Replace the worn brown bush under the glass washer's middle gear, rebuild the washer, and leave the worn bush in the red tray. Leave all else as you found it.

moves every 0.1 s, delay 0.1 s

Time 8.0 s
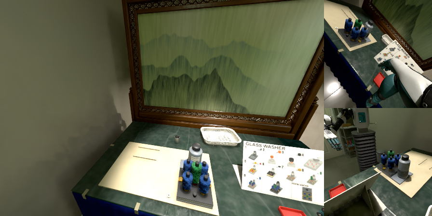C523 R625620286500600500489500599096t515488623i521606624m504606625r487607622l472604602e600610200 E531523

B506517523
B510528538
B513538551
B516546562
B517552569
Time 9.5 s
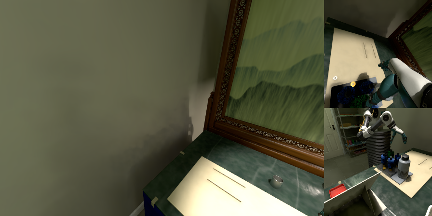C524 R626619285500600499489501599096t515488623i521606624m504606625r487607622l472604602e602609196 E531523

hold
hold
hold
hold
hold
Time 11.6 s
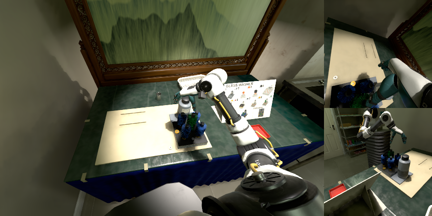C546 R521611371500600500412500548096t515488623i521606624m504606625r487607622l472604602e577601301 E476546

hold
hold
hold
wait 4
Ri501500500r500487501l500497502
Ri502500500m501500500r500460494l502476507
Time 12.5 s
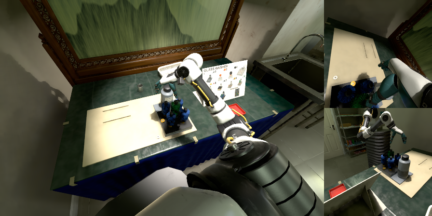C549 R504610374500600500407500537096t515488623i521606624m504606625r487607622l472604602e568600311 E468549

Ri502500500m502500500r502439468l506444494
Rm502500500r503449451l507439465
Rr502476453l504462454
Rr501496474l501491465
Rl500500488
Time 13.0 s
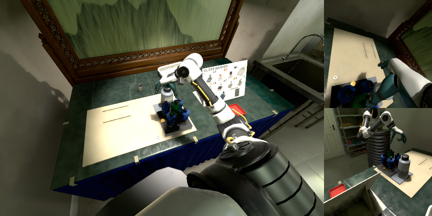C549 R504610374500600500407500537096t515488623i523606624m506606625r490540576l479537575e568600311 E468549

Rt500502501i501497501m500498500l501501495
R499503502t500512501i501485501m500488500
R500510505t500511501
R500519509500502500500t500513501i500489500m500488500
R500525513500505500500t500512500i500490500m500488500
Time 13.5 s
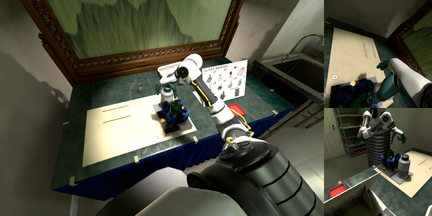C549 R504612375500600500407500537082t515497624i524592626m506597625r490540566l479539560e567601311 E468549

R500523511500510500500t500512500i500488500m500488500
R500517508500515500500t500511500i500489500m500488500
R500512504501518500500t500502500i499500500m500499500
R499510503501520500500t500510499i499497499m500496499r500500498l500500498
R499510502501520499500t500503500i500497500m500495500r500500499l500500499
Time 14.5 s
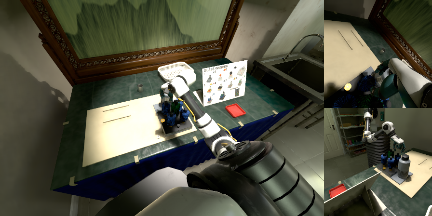C549 R505627381499600500436500577040t515521624i523575625m506577625r490540565l479539559e556614301 E469549

R499502499500506499500
hold
Rt500499500
hold
R500499499501500500500
hold
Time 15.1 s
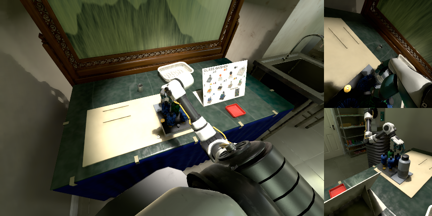C549 R505629382500600500444500583044t515517624i523576625m506576625r490540566l478539560e552617300 E468549

hold
R499504499t500508500i500492500m500492500
R499510499t500512500i500489500m500488500
R499515499t500511500i500489500m500488500
R500514499t500510500i500489500m500488500
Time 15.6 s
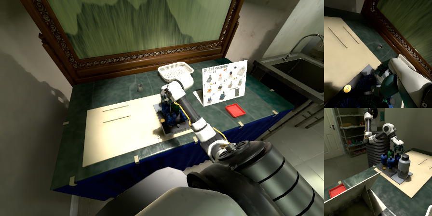C549 R505631382500600500444500583031t515523624i523570625m506570625r490540566l478539560e552617299 E468549

R500509499t500509500i500496500m500495500
Rt500503500i500495500m500495500
Rt500504498i500498499m500498498r500500499l501500499
Rt501515494i499492497m500492496r500500497l501500498
Rt503526489i498488495m500488494l501500497
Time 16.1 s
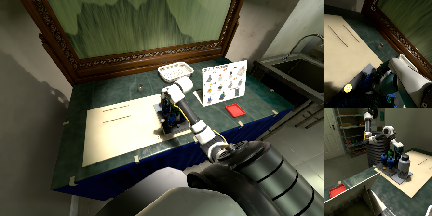C549 R505635382500600501444499583016t515530625i524562626m506560626r490540566l479539560e552618297 E468549

Rt503527489i498487495m499487494r500500497
Rt503527489i498486495r500500497l501500497
R499497498r500500497
R499492498t503526490i497486495m500487494r500500497l501500498
R499486499r500500497l500500498
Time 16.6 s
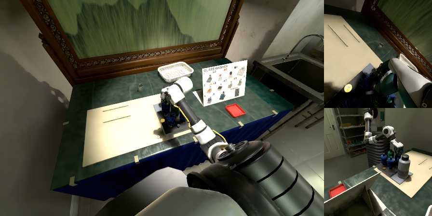C549 R505635382500600500444500583013t515533623i525561625m505560625r490540561l479539556e552618297 E468549

R499481500
R492479502500501500500r500501497l500501498
R481478506
R467485511500503500500
R456492517500504500500r499501499l500501499
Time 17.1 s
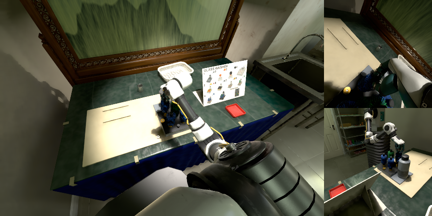C549 R502628383500600500445500584013t515533624i524561625m506560625r491541558l479540553e547617301 E468549

R450497519500505500500
R448498520500505500500
R449498519500505500500r500501499l500501499
R450498519501505500500
R449498519501506499500
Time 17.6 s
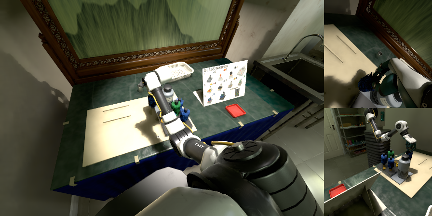C549 R480627392500600499452500587013t515533624i524561625m506560625r490542557l478541552e517614305 E469549

R449498519501506499500
R452504518501505500500
R459515516501504500500
R471529511
R486541505
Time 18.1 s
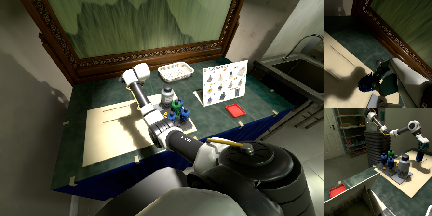C549 R457629402500600499459501591013t515533624i524561625m506560625r490542556l478542551e497602309 E468549

R497544501
R501539499
R501527499
R500518498
R500509499
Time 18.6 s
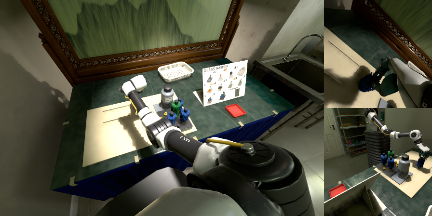C549 R453647403501600500459501591013t515533624i524561625m506560625r490542556l478542551e496602309 E468549

hold
hold
hold
R500498499
hold
hold
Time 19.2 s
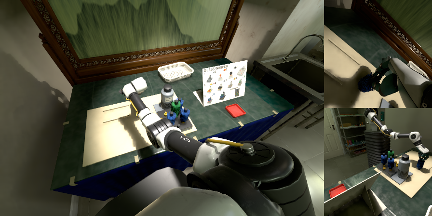C549 R453649404500600500460500592013t515533624i524561625m506560625r490542556l478542551e496602309 E468549

hold
R500500498t502522491i498487495m500489495r500501500
R500501498t501509497i499495498m500495498
Rt500499500i500501500m500501500r500499500
Rt500498500i500503500m500503500r500499500
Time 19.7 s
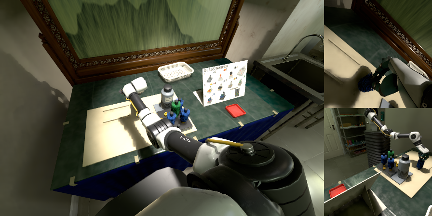C549 R453649403500600500460500592013t515532624i524561625m506560625r490543556l478542551e496602309 E468549

Rt500496500i500505500m500505500
Rt500486500i500515500m500516500r500500503l500499503
R500498499t500485500r500499503
R500496498i499508500m500510500r500499507l501498506
R501490498t500497500
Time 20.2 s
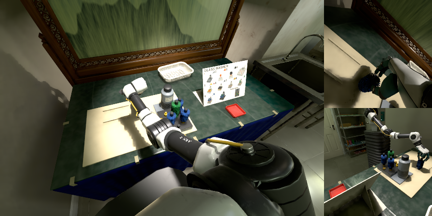C549 R453650403500600500460500592040t515520624i524575625m506574625r490541558l478541553e496603308 E468549

R503483497l500500503
R512474494r500500502l500500502
R524469489500499500500r500500502l500500502
R537469483500497500500
R545473479500496500500r500500502
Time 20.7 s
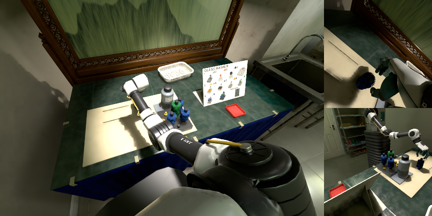C549 R458642401500600500459500591045t515517624i523576625m506577625r490541564l479539558e499606307 E468549

R550476477500495500500
R551477477499495500500
R551477477499495500500
R550477477499496500500
R550477477499496499500
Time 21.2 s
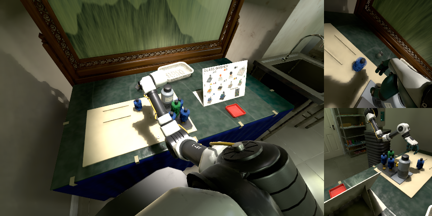C549 R480630392499600501453499588045t515517624i523576625m506577625r490541566l479539559e517616303 E468549

R551477478499496500500
R551478478499495500500
R551479478500495500500
R545485479
R538492482499498500500
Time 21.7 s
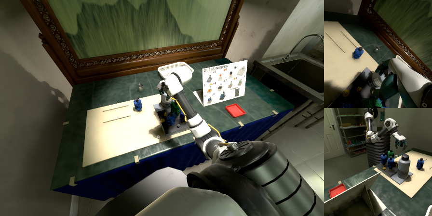C549 R504621381500600501447499585045t515517624i523576625m506577625r490541566l479539559e552615303 E468549

R531496484
R524498488499499500500
R516499491
R508500495
hold
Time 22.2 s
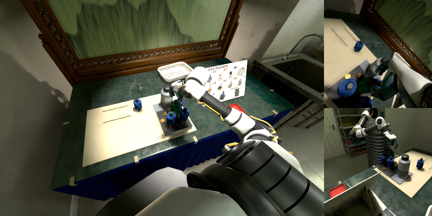C549 R518619374500600500445500583045t515517624i523576625m506577625r490541566l479539559e586594300 E468549

hold
hold
hold
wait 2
R498499501
hold
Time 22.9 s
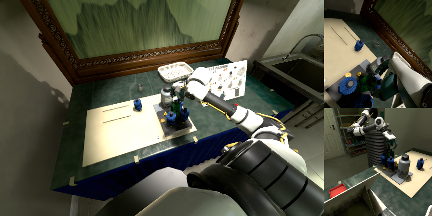C549 R519619374500600500445500583045t515517624i523576625m506577625r490541566l479539559e589590300 E468549

hold
hold
R499505499t500503500i500497500m500497500
R499511499t500511500i500489500m500489500
R499515499t500511500i500489500m500489500
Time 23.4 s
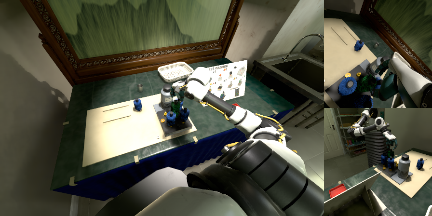C549 R519620374500600500445500583044t515517624i523576625m506576625r490541566l479539559e588592299 E468549

R498514500t500510500i500489500m500488500
R498509499t500509500i500490500m500490500
Rt500508500i500496500m500495500
Rt500499500i501500500
Rt501508497i499496498m500496498r500500498l500500499
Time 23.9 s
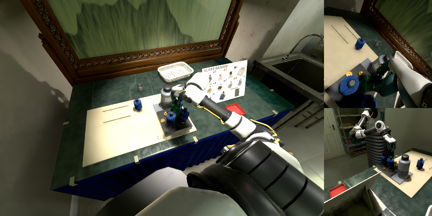C549 R519625374500600500445500583016t515530625i524561626m506561626r490541566l479539559e586597297 E468549

R499500500t502519493i498489496m500490495r500500497l500500497
Rt503527489i498486495m499487493l501500497
Rr500500497
R499496499t502526490i498486495m499486494r500500497l501501498
R499491499l500500498
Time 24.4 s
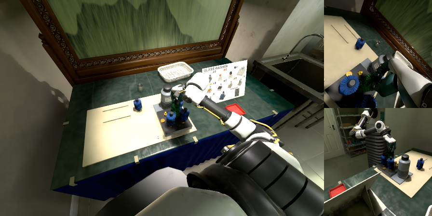C549 R519625374500600500445500583013t516532623i524560625m505560624r490541563l479539556e586597297 E468549

R499485500r500500497l500500498
R499481500l500500498
R492479503501499500500r500500497l500501498
R482482508500498500500
R470486513500496500500
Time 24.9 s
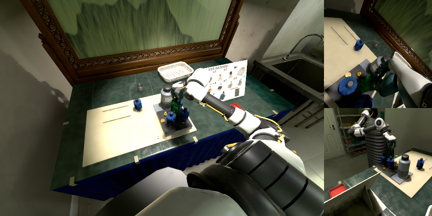C549 R519620375500600501445500583012t515532624i525560625m505559625r490540559l479540553e587593299 E469549

R461491517500494500500r499501498l500501498
R455496517500494499500
R450499514500493499500
R447499509500493499500r500502499
R445498504500492500500
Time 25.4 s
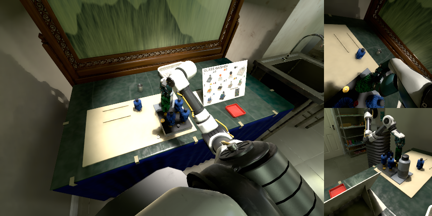C549 R501617382500600500438500578012t515532624i525560625m505559625r490541556l478542551e550613306 E468549

R445498500501493500500
R444498498501493500500
R444498497501493500500
R444497497500492500500
R444498497500492500500
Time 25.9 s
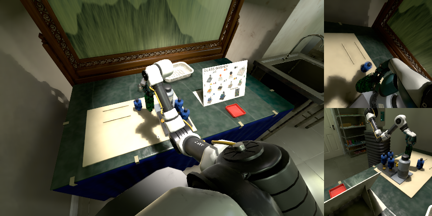C549 R475617383500600500429500570012t515532624i525560625m505559625r490543556l478542551e516613307 E468549

R445498497501492500500
R446500497501493500500
R452508497501495500500
R460520497500496500500
R475535497
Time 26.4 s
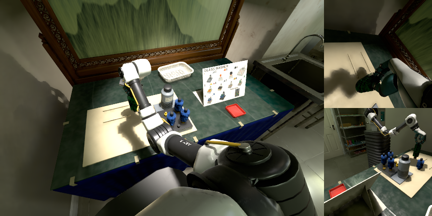C549 R450618383500600500421500561012t515532624i525560625m505559625r490543556l478542551e495605305 E468549

R489543498
R499542498
R501534499
R501522499
R500512499
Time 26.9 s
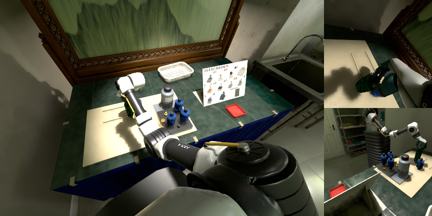C549 R443635383501600499419501559012t515532624i525560625m505559625r490543556l478542551e494608300 E468549

R500505498
hold
R500500498
hold
R500500499500500500500
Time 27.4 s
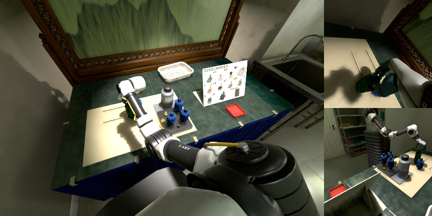C549 R443639383500600500419500559012t515532623i525560625m505559625r490543556l478542551e495609300 E468549

Rt501514496i498493498m500493497
Rt500499500i500499500m500499500
R500501498500499500500t500498500i500502500m500502500
Rt500496500i500504500m500504500
R500500498t500491500i500512500m500512500r500499502l500499501
Rt500485500i499516500m501517500r500497503l500498505
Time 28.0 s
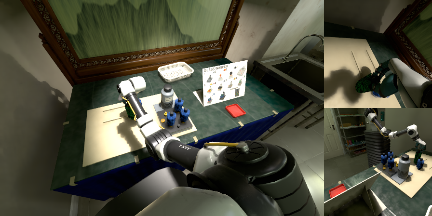C549 R443640383500600500419500559020t515528624i525563625m505562625r490543556l478542551e495609300 E468549

Rt500485500i499512500m501512500r500498506l500499504
Rt500493500r500499504l501498504
R500493498t500501500i500501500l501499504
R501486498500501500500r500500502l501499504
R510479496500502500500r500500502l500501503
